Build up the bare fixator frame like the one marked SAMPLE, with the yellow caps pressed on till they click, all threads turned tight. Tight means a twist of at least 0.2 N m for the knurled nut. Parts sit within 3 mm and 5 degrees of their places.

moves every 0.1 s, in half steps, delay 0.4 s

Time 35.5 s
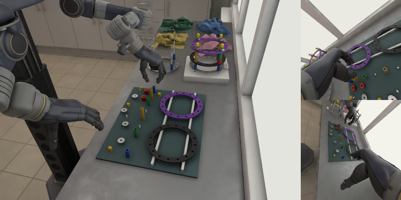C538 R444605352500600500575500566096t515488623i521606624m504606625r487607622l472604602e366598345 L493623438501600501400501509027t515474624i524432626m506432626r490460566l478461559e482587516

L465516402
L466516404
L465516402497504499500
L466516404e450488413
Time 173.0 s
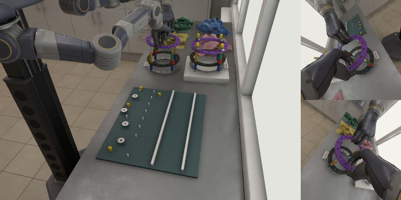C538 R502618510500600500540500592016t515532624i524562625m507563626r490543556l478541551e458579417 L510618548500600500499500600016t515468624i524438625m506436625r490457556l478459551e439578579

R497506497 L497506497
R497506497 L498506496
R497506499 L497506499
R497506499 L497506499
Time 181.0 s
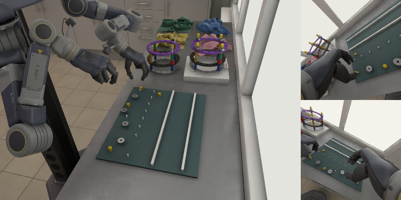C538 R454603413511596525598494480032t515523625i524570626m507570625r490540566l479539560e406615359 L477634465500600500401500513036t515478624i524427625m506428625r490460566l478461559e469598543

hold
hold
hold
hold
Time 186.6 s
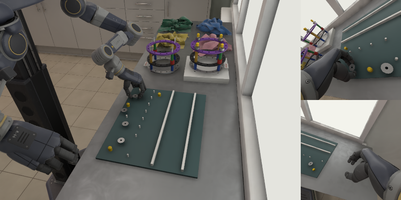C538 R443601332511594533594500467032t515523625i524570626m507570625r490540566l479539560e364607351 L473653456500600500400500490023t515473624i524434625m506435626r490460566l478461559e468609528

Lt500498500i499500500
Lt501493499i499501499m500502500r500500499l500500499
Lr500500497l501500497
Lt500494499i500503499m500503499
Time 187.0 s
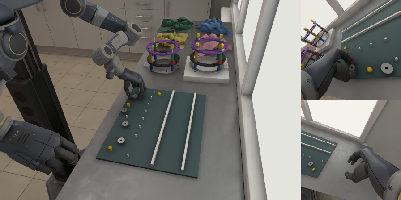C538 R443601332511594533594500467032t515523625i524570626m507570625r490540566l479539560e364607351 L473653456500600500400500490022t515474624i524438625m506436625r490460566l478461559e468609528

L497488503t500494499i500504499r500500497
L497466503t500493499i499505499m500504499r500500497l500500498
L500442504t500492498l500500498
L505420511500498500500t501491498i499505499m499505499r500500497l500499498e520476491
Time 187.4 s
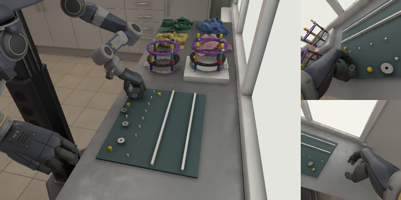C538 R443601332511594533594500467032t515523625i524570626m507570625r490540566l479539560e364607351 L473653456500600500400500490020t515472624i523438626m506436625r490460565l479461558e468609528

L518418532500496500500r500500497l501499498e521464513
L536432559500496500500t501490498i500506498m500505498l500499498e519440555
L547446580500496500500t501489497i499506498m500505498r500499498l500499498e515412591
L550456587500494500500t501488497m500506498e501404604
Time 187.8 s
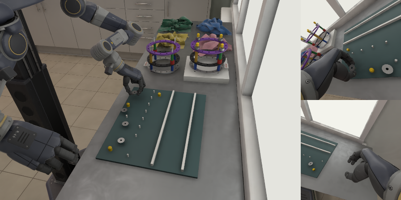C538 R443601332511594533594500467032t515523625i524570626m507570625r490540566l479539560e364607351 L473646456500600500400500490019t515472625i523439626m507437625r490460561l479461555e469608527

L549462590500494500500r499499499l500499499e475424604
L551464589500494500500r499499499l500499499e454452596
L550464587500494500500e442468590
L550462587500496500500e436474579
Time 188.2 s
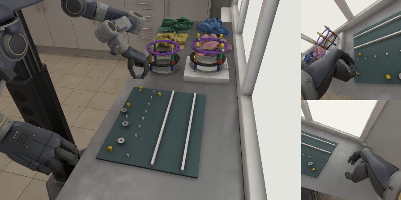C538 R443601332511594533594500467032t515523625i524570626m507570625r490540566l479539560e364607351 L480631467500600500401500487019t515472625i524440625m506437625r491460558l479459553e473594538

L553462588500496500500m500506497r500499499e434478569
L553462588502494499500e440480558
L553464588501494497500e443480546
L553468588499494498500e446492536
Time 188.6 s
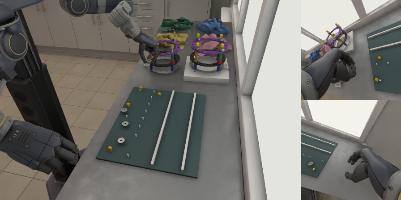C538 R443601332511594533594500467032t515523625i524570626m507570625r490540566l479539560e364607351 L492623486500600500401500483019t515472624i523439625m506438626r490458557l478458551e464582560

L553476590500494500500e453506527
L554484592500494500500e457508522
L552490591e464500517
L550494587501496497500
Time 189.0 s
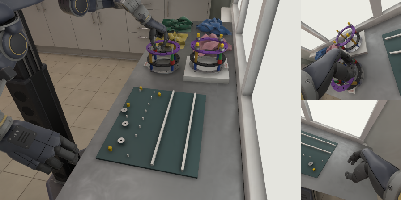C538 R443601333511594533594500467032t515523625i524570626m507570625r490540566l479539560e364607351 L504615505500600500402500479018t515472624i523439625m506438625r490458556l478458551e451577573

L544502579501494497500
L535512563
L524520542500496500500
L510526519
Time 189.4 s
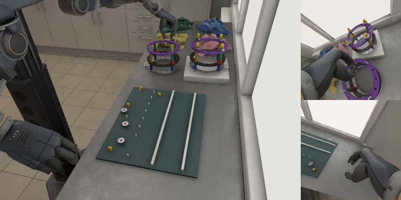C538 R443601333511594533594500467032t515523625i524570626m507570625r490540566l479539560e364607351 L516611525499600500403499476019t515472624i523439625m506438625r490458556l478458551e441578578

L502520504e499506498
L498508501e500498500
hold
hold
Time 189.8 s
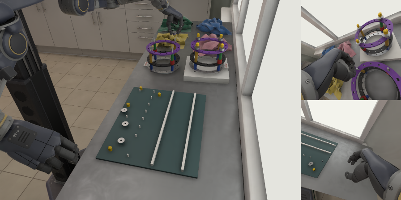C538 R443601333511594533594500467032t515523625i524570626m507570625r490540566l479539560e364607351 L525613539500600500404500472019t515472624i523439625m506438625r490458556l478458551e438580579

hold
L497502499
L498506496
L498508496
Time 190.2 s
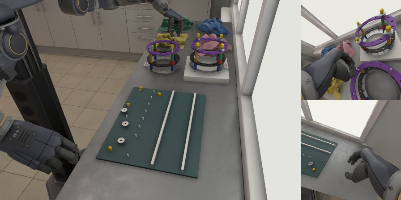C538 R443601333511594533594500467032t515523625i524570626m507570625r490540566l479539560e364607351 L525616540500600500404500472019t515472624i523439625m506438625r490458556l478458551e437581579

L499506498
L498506501
L498508501
L498508501
L498508501
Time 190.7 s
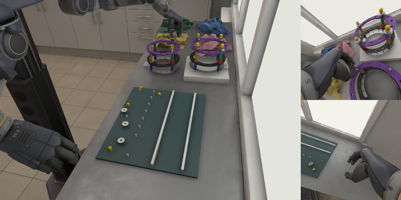C538 R443601333511594533594500467032t515523625i524570626m507570625r490540566l479539560e364607351 L525617539500600500404500472019t515472624i523439625m506438625r490458556l478458551e438581579

L498510501
L498510501
L497508499
L497508499
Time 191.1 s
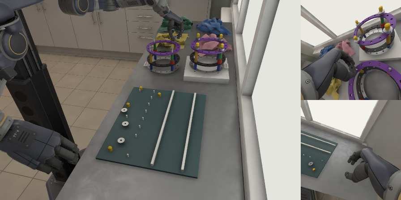C538 R443601333511594533594500467032t515523625i524570626m507570625r490540566l479539560e364607351 L526619539500600500404500472018t515472624i523439625m506438625r490458556l478458551e437582578

L498510501
L498510501t501492498i500504499m500504499r500499500
L498506501
hold
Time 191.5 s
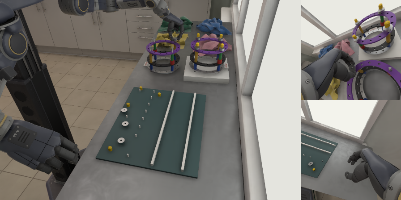C538 R443601333511594533594500467032t515523625i524570626m507570625r490540566l479539560e364607351 L526622539500600500404500472018t515472624i523439625m506438625r490458556l478458551e437584578

Lt501491498m499505498
hold
L497500499
Lt501495499i499502499m500502499
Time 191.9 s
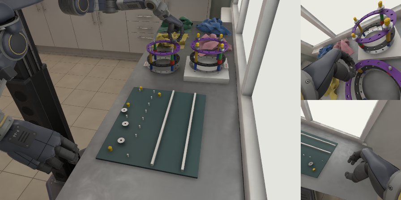C538 R443601333511594533594500467032t515523625i524570626m507570625r490540566l479539560e364607351 L526624539500600500404500472019t515472624i524439626m507437625r490457556l478458551e437585578

Lt500499500i500501500m501500500
Lt500501500i500499500m501499500
L498498501t500503500i500497500m500497500
Lt500504500i500496500m500496500
Lt500507500i500490500m500493500r500501502l500501501
Lt501504500i500491500m500493500r500502503l500502503
Lr500501503l501502506
Lm500498500r500501506l500500504
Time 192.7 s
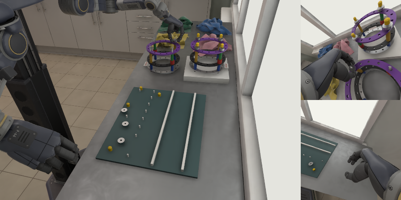C538 R443601333511594533594500467032t515523625i524570626m507570625r490540566l479539560e364607351 L526624539500600500404500472022t514474625i524438626m506436625r490457556l478458551e437585578

Lr500501505l500500502
Lr500501505l500500502
L498496501r500500502
L497486499r500500502
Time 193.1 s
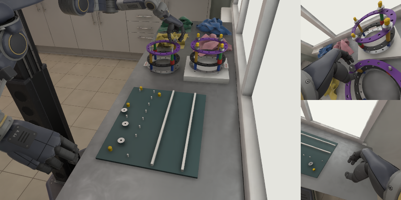C538 R443601333511594533594500467032t515523625i524570626m507570625r490540566l479539560e364607351 L526624539500600500404500472036t515479625i524428626m506428625r490459559l478460554e437585578

L497472499500502500500l500500501e506480504
L493456494500504500500e507470506
L485440480500506500500
L473448457500508500500
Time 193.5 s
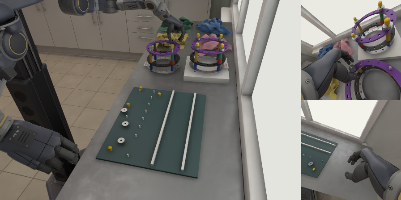C538 R443601333511594533594500467032t515523625i524570626m507570625r490540566l479539560e364607351 L526623539500600500404500472037t515479625i524428626m506428625r490460565l478460558e437585578

L458482431500510500500l501501501
L450510413500510500500e518502492
L447522410500510500500
L447524410500510500500
